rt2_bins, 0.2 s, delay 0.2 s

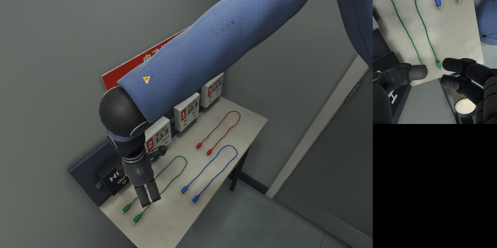R 718 -46 985, 0 0 -100, -94 33 0, 21, tips 0 -23 159, 15 20 160, -15 20 160. Camera 428 76 1597, 46 -48 -75, -73 -68 0

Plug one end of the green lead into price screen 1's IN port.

0 130 130 114 128 129 143 220 128 128 128 128 128 128 128 128 128
